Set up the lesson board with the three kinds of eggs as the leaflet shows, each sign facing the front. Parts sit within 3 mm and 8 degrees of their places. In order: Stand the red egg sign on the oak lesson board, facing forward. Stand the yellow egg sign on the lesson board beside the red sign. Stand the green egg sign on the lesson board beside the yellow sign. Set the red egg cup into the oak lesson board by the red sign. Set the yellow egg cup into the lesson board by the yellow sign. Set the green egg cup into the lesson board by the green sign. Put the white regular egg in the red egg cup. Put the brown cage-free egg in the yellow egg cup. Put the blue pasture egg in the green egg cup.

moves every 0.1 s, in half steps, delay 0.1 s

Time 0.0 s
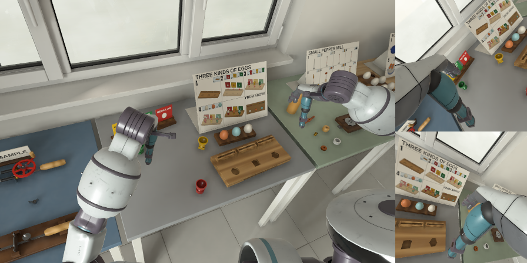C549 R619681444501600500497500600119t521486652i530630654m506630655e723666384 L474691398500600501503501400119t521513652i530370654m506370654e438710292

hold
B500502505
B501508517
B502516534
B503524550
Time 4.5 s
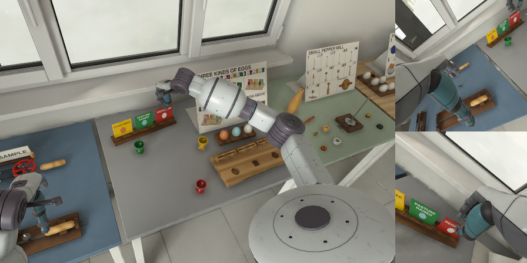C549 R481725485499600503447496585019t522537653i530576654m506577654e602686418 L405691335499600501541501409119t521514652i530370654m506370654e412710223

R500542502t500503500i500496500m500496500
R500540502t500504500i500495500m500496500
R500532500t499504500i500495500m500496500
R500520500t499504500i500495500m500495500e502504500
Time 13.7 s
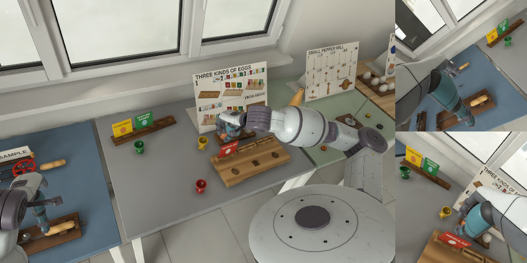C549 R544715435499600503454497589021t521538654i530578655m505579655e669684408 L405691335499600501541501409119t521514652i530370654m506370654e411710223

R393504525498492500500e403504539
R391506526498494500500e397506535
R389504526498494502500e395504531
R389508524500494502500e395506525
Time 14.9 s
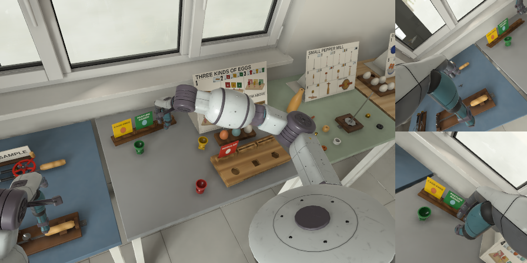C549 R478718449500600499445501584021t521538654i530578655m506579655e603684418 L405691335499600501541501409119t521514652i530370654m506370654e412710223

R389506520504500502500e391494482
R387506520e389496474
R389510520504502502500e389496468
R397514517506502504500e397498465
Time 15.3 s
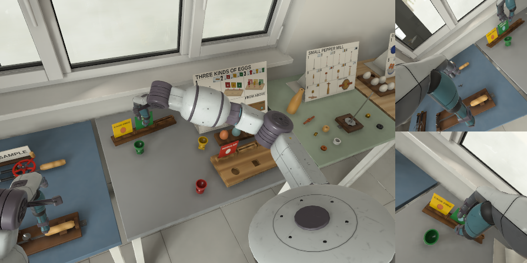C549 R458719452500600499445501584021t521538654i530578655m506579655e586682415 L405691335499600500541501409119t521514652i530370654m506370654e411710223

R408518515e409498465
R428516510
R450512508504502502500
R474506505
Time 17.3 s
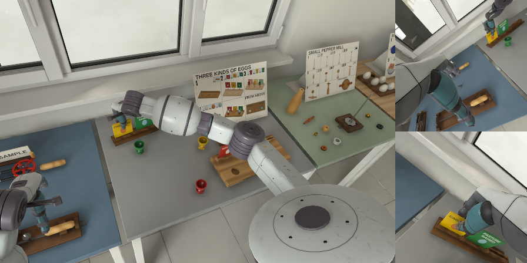C549 R435734456499600503446497584000t521548654i530568655m506568655e563688405 L405691335499600501541501409119t521514652i530370654m506370654e412710223

Rt502519493
R500496500i500489496
R500482500e500484502
R500464500
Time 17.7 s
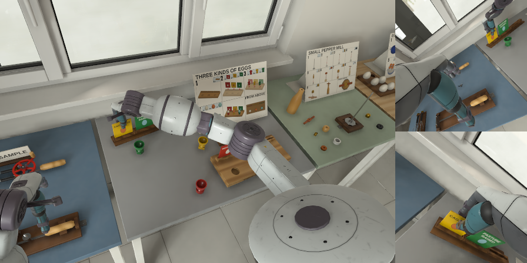C549 R435733456499600503446497584000t521549653i530568655m506568655e563688405 L405691335499600501541501409119t521514652i530370654m506370654e412710223

R500450500498502502500
R504452498496502504500
R512456496496502504500
R522464491496502504500
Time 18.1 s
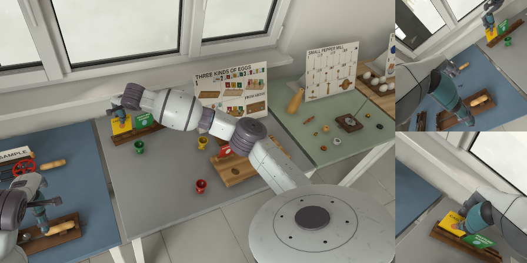C549 R436723456497600501447498585000t522549653i530568655m506568655e564683406 L404691335499600501541501409119t521514652i530370654m506370654e412710223

R534470489494502502500
R546476487494502502500e551494522
R556482488e563494526
R566486490
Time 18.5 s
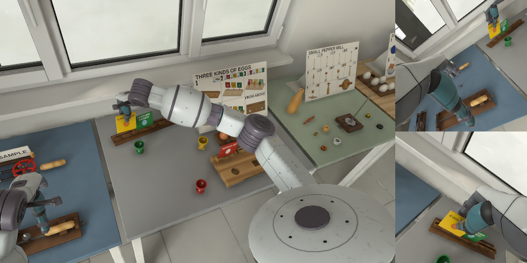C549 R443718453495600498449499586000t522549653i530568655m506568655e571682409 L404691335499600501541501409119t521514652i530370654m506370654e412710223

R580490493496498498500
R590492495
R604498499e601508525
R612500500500500496500e607502523
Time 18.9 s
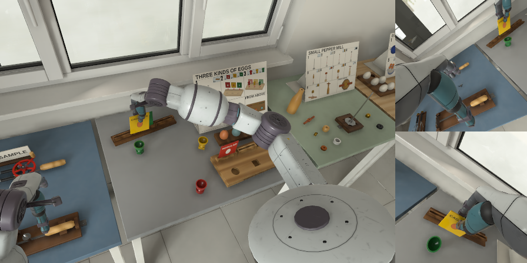C549 R462717452495600497448500585000t522549653i530568655m506568655e592684416 L405691335499600501541501409119t521514652i530370654m506370654e412711223

R618498502500500494500e611498518
R618502502e608504513
R618500502500498494500e608504507
R618500500502500494500e608504501
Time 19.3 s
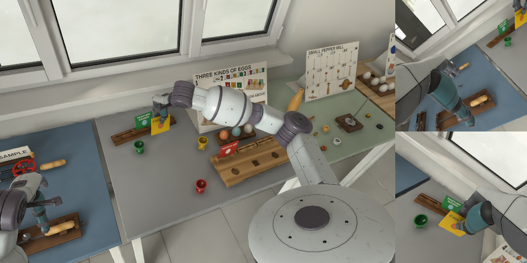C549 R483717452497600498448500585000t522549653i530568655m506568655e609684419 L405691335499600501541501409119t521514652i530370654m506370654e412711223

R618500498502500494500e608502497
R618500496502502494500e606498493
R618502496502502494500e606498489
R616500496502502494500e605496483
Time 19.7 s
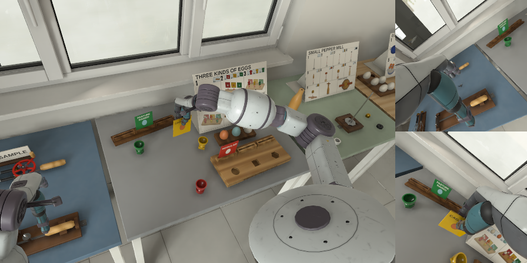C549 R510716451500600501448499586000t522549653i530568655m506568655e637684418 L405691335499600501541501409119t521514652i530370654m506370654e412711223

R618500496504502496500e605496477
R618500496504504496500e603496473
R618504496504504494500e603498469
R618504496504504494500e601496463
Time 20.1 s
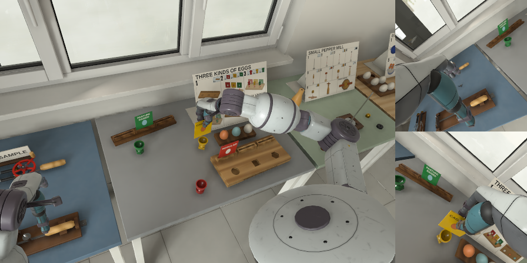C549 R533717451503600505450497587000t522549653i530568655m506568655e658684412 L405691335499600501541501409119t521514652i530370654m506370654e412711223

R618504496504504496500e605496455
R616506494504504496500e602496451
R610508492504504496500e594496449
R600510493504504496500e590496447
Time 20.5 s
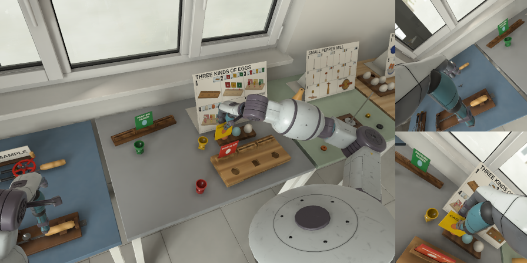C549 R557718450505600508453495588000t522549653i530568655m506568655e679683403 L405691335499600501541501409119t521514652i530370654m506370654e412711223

R588510489
R580512483502502496500
R579514471
R579516463502500498500
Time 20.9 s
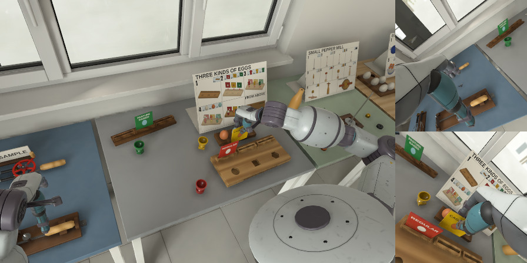C549 R572720447507599510454494588000t522549653i530568655m506568655e691683395 L405691335499600501541501409119t521514652i530370654m506370654e412711223

R553512472
R522506489500500498500
hold
R496502502
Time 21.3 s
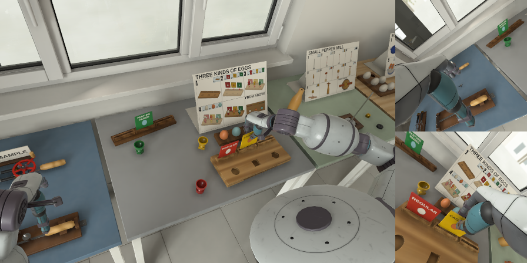C549 R581722443508599511454494588000t522549653i530568655m506568655e701683386 L405691335499600501541501409119t521514652i530370654m506370654e412710223

hold
R500500498
R502506500502498500500
R500512502504498500500
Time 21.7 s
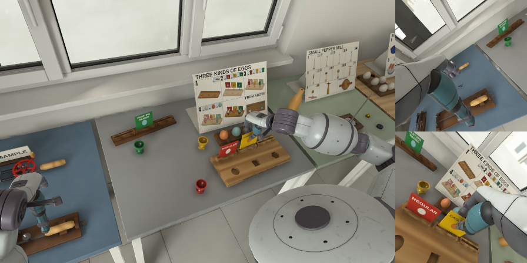C549 R581722443508599511454494588000t522549653i530568655m506568655e701683386 L405691335499600501541501409119t521514652i530370654m506370654e412710223

R500514502t503518494
R500512500502500500500
R502508500
R502506500498500504500
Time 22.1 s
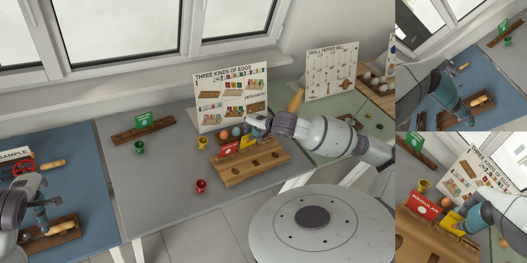C549 R581725443508599513453492588000t522549654i530568655m506568655e702684386 L405691335499600501541501409119t521514652i530370654m506370654e412710223

R502506502496500508500
R502504502494500510500
R504506502494500510500
R506506504496500510500
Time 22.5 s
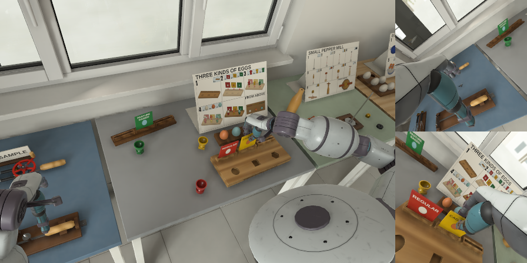C549 R581726443502600510453493588000t522549654i530568655m506568655e704684383 L405691335499600501541501409119t521514652i530370654m506370654e412710223

R506510504498500508500
R508510502498500506500
R506512502
R504512502498500502500
